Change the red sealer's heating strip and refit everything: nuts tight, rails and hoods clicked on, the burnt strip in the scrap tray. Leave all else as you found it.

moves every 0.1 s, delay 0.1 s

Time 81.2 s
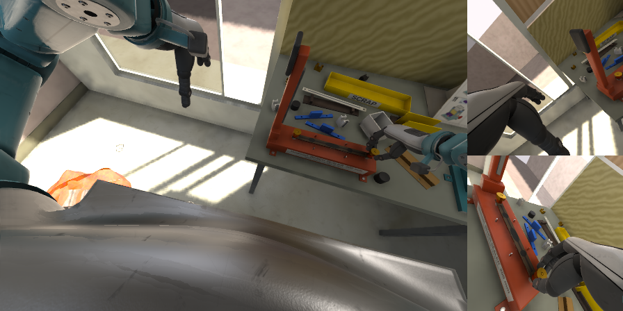C565 R608621308500600500481500598017t515528624i524560626m507560625e634544222 L481566320500600500477500403096t515512623i521394624m504394625e411549313

R501501500500470500500
R501501499500470500500
R501501499499466500500
R500501499499460500500
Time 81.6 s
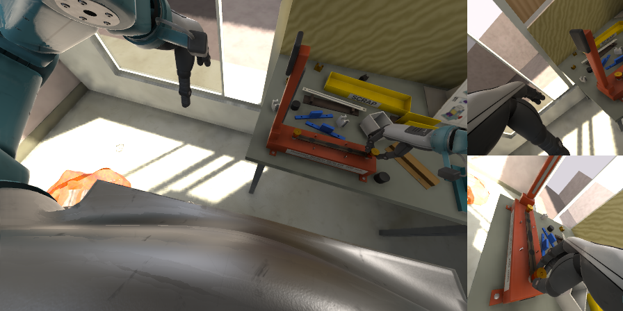C565 R608621308500600500441500581017t516528624i524560626m507560625e634543225 L481566320500600500477500403096t515512623i521394624m504394625e411549313

R500500499500455500500e494507531
R500500499500450500500
R500501499500445500500
R500501499500443500500e480508550
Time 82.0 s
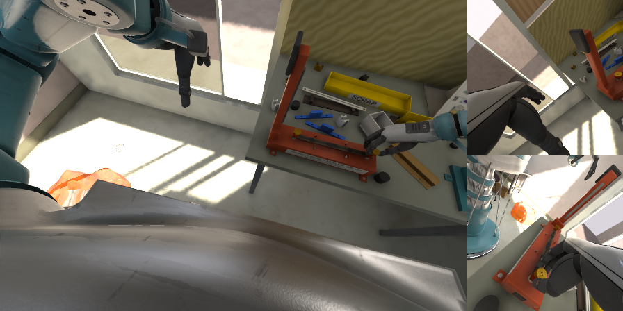C565 R608621308500600500403500526017t515528624i524560626m507560626e631546237 L481566320500600500477500403096t515512623i521394624m504394625e411548313

R501500499499443500500
R501500499499443499500
R501501499500443499500
R501500499500443499500e477497535
